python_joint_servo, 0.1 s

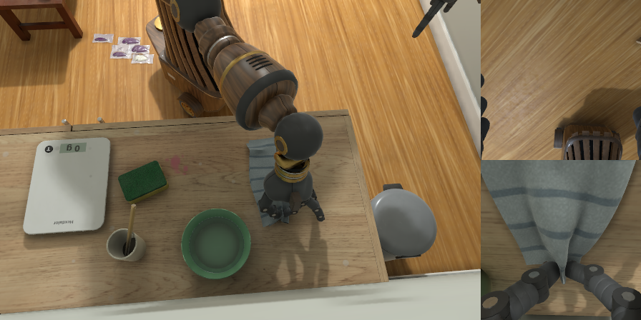R joints 53 23 43 4 -83 -66, 728 -535 34, 20 -23 -95, 65 76 -5, 1, tips 0 -9 145, 23 80 144, 0 9 146, -23 82 144. L joints 48 0 52 0 -100 90, 699 237 -9, 0 0 -100, 0 -100 0, 126, tips 0 76 145, 23 -74 147, 0 -74 147, -23 -74 147. Torso joints 698. Camera 752 -718 713, -23 30 -93, 76 65 2
right.servo_j([0.934, 0.396, 0.742, 0.065, -1.446, -1.156])
right.gripper.move(0.001)
right.move_thumb(0.000, -0.009, 0.145)
right.move_index(0.023, 0.080, 0.144)
right.move_middle(0.000, 0.009, 0.146)
right.move_ring(-0.023, 0.082, 0.144)
left.servo_j([0.837, 0.000, 0.914, 0.000, -1.752, 1.570])
left.gripper.move(0.126)
left.move_thumb(0.000, 0.076, 0.145)
left.move_index(0.023, -0.074, 0.147)
left.move_middle(0.000, -0.074, 0.147)
left.move_ring(-0.023, -0.074, 0.147)
torso.move(0.698)

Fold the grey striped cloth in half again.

right.servo_j([0.844, 0.405, 0.927, 0.059, -1.497, -1.146])
right.gripper.move(0.000)
right.move_thumb(0.000, 0.003, 0.140)
right.move_index(0.023, 0.078, 0.145)
right.move_middle(0.000, -0.008, 0.139)
right.move_ring(-0.023, 0.079, 0.145)
left.servo_j([0.837, 0.000, 0.912, -0.001, -1.750, 1.570])
